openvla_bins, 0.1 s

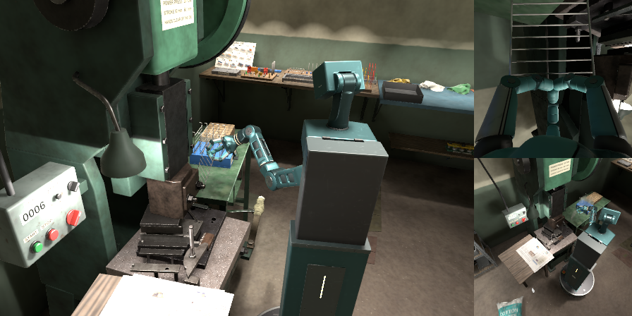R -140 -14 1635, -88 46 -15, 16 0 -99, 0, tips 0 -7 136, 7 4 137, -8 5 137. Base. Camera 1754, 3 -88 -47

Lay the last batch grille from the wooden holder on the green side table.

129 133 136 130 132 124 0 128 128 128 128 128 128 128 128 128 128 128 128
